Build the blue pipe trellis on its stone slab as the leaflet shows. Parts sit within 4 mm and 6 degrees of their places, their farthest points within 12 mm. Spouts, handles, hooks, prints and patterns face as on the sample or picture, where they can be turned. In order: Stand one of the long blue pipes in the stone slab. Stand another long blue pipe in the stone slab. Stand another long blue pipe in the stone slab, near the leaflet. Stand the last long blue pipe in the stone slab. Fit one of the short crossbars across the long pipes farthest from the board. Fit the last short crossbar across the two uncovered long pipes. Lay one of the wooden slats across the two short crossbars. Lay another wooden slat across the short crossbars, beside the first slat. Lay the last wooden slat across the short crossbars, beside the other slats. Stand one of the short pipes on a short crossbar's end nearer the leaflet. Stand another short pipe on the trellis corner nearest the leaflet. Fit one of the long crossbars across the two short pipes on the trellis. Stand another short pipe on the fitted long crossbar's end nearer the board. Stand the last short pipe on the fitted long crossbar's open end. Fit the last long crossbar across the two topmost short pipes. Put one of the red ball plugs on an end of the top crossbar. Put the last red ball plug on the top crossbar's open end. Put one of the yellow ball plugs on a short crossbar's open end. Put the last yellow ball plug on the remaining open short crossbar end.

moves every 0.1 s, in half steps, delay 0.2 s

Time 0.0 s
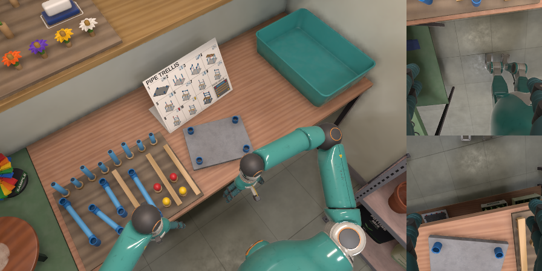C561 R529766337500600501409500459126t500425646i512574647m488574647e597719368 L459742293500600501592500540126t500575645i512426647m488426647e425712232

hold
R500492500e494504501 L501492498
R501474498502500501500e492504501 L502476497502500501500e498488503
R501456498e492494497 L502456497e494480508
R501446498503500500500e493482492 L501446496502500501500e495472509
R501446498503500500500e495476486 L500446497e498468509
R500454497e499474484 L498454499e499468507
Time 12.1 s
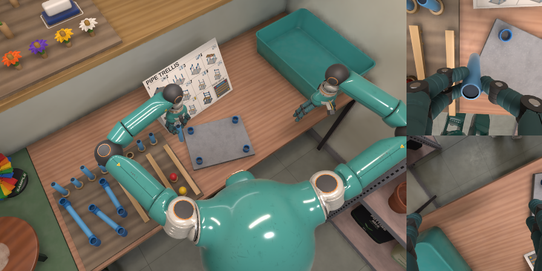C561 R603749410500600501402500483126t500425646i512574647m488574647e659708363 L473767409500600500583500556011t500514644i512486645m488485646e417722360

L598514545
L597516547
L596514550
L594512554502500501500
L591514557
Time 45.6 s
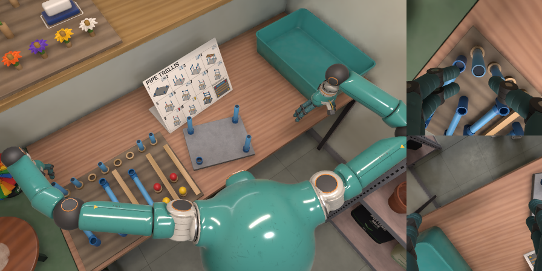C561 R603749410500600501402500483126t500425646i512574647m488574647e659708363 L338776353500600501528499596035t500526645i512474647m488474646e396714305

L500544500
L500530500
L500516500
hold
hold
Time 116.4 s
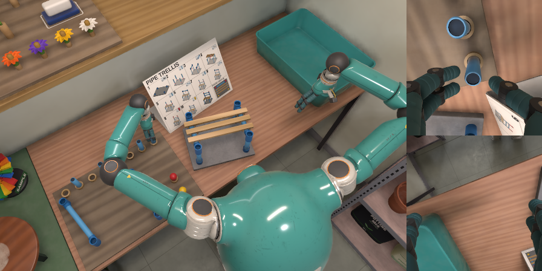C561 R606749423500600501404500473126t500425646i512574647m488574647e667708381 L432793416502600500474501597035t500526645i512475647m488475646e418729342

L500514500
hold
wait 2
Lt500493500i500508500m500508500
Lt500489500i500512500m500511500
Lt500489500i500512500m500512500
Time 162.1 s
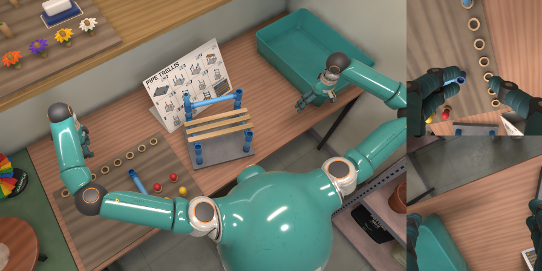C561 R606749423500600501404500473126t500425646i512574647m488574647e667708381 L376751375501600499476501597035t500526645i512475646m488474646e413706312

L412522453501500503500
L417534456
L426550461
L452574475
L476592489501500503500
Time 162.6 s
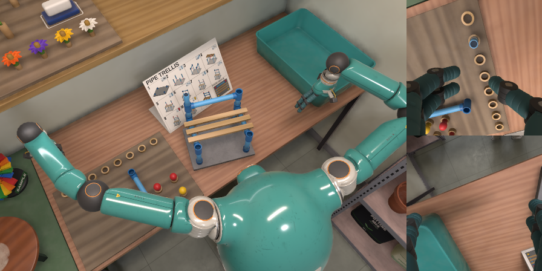C561 R606749423500600501404500473126t500425646i512574647m488574647e667708381 L353760363501600500476501597035t500526645i512475646m488474646e412711318

L491588495
L497572498
L500554500
L502538501
L500518500
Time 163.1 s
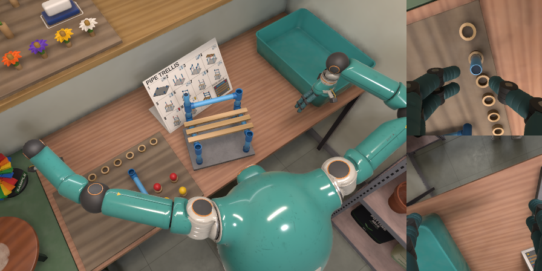C561 R606749423500600501404500473126t500425646i512574647m488574647e667708381 L350782361500600500476500597035t500526645i512475646m488474646e410719317

hold
hold
L505518507
L507538513503500499500
L504550509
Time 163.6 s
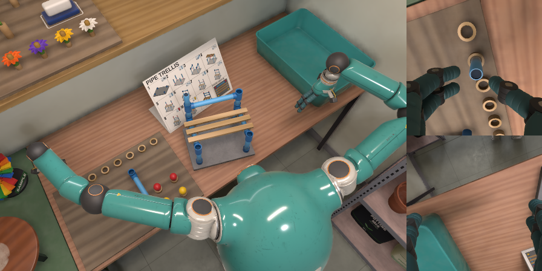C561 R606749423500600501404500473126t500425646i512574647m488574647e667708381 L350785362500600500476500597035t500526645i512475646m488474646e410720317

L501548503
L500542500
L500530500
L500514500
hold
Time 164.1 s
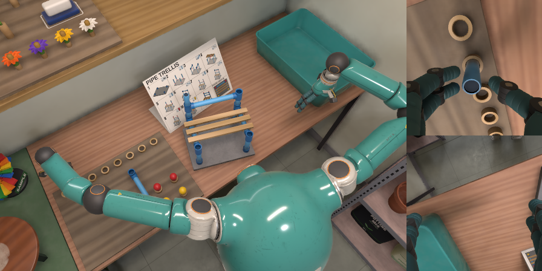C561 R606749423500600501404500473126t500425646i512574647m488574647e667708381 L351797363500600501476499597035t500526645i512475646m488474646e410726318

hold
Lt500497500i500503500m500504500
Lt500489500i500511500m500511500
Lm500511500
Lt500489500i500511500m500511500
Lt500494498i500505498m500505498
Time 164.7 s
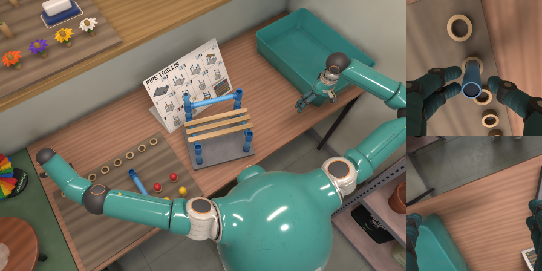C561 R606749423500600501404500473126t500425646i512574647m488574647e667708381 L351797363500600501476499597023t500520645i512481646m488480647e410726318

Lt500484493i500511495m500513495
Lt500474485i500519491m500520490
Lt500473485i500520491m500522490
Lt500473485i500521490m500523489
Lt500474486
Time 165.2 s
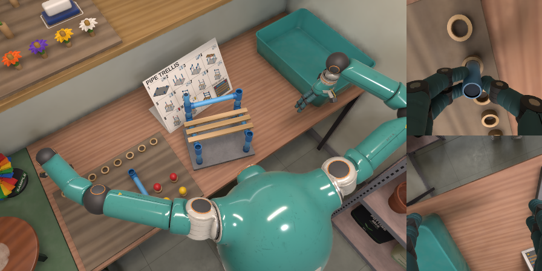C561 R606749423500600501404500473126t500425646i512574647m488574647e667708381 L351797363500600501476499597012t500514644i512486646m488485646e410726318

hold
hold
L500488500
L500476500
L500464500
L503458502
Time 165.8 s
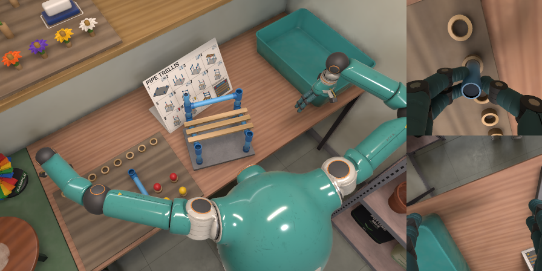C561 R606749423500600501404500473126t500425646i512574647m488574647e667708381 L351795363500600501476499597011t500514644i512486645m488485646e410724318

L523454508
L543452517
L561444523501502498500
L570438526501504498500
L574434528
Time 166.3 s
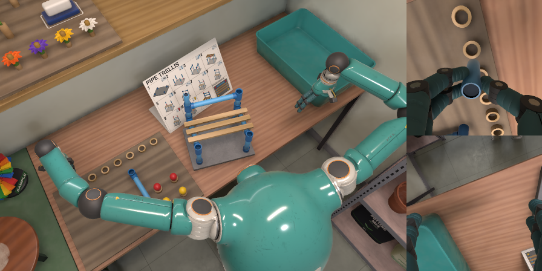C561 R606749423500600501404500473126t500425646i512574647m488574647e667708381 L360782366500600501477499597011t500514644i512486645m488485646e410716311

L576434529498502499500
L576432529
L573434530501504498500
L564442525
L553452521
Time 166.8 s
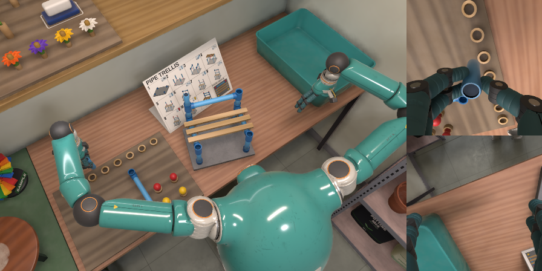C561 R606749423500600501404500473126t500425646i512574647m488574647e667708381 L380763374500600501480499598011t500514644i512486645m488485646e411709305

L538464514498502499500
L525476512
L513490505
L505498503501500498500
L500500500
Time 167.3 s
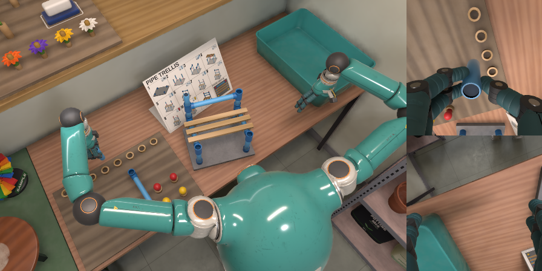C561 R606749423500600501404500473126t500425646i512574647m488574647e667708381 L389754377500600501481499598011t500514644i512486645m488485646e412707306

hold
hold
B501498501
B502493504
B503488506
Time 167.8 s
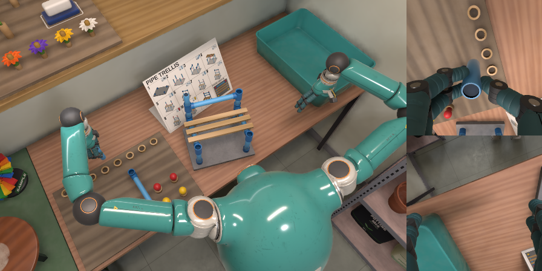C561 R606749423500600501404500472126t500425646i512574647m488574647e667708382 L389755377501600501481499598011t500514644i512486645m488485646e412707306

B504483509
B505478511
B506474513
B507471515
B508468517
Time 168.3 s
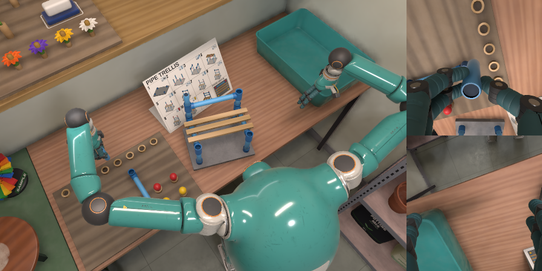C561 R611749430500600501405500469126t500425646i512574647m488574647e673708391 L396755376501600501477499597011t500514644i512486645m488485646e421707306

B509466518
B510465518
B510464519
B509463519
B509464519
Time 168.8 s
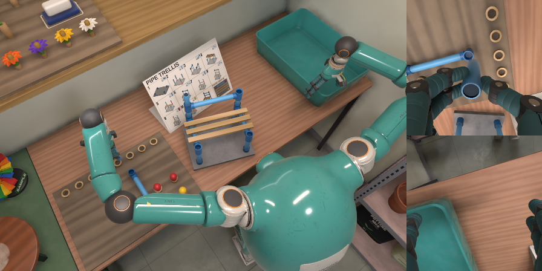C561 R619749444500600501407500463126t500425646i512574647m488574647e684708409 L408754376501600501471499596011t500514644i512486645m488485646e438707307

B509465518
B508467517
B508470516
B507473514
B506476512
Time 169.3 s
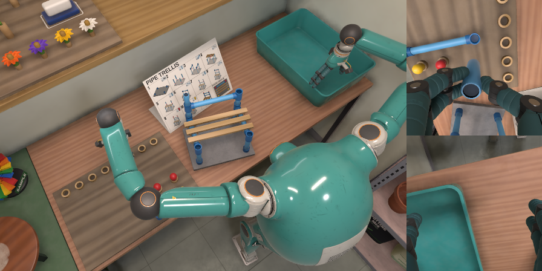C561 R627749458500600500410500456126t500425646i512574647m488574647e693708428 L421754376501600501464499593011t500514644i512486645m488485646e455707310

B505480510
B504485508
B502490505
B501495503
hold
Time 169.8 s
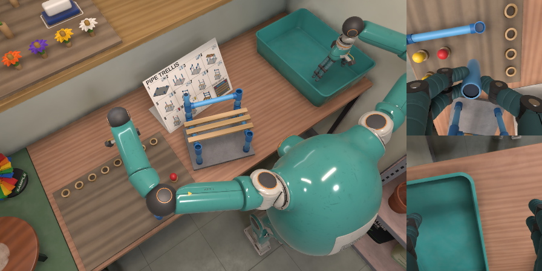C561 R630749466500600500412500453126t500425646i512574647m488574647e698708438 L427754377500600501461499592011t500514644i512486645m488485646e464707311

hold
hold
hold
L504498501
L522494506
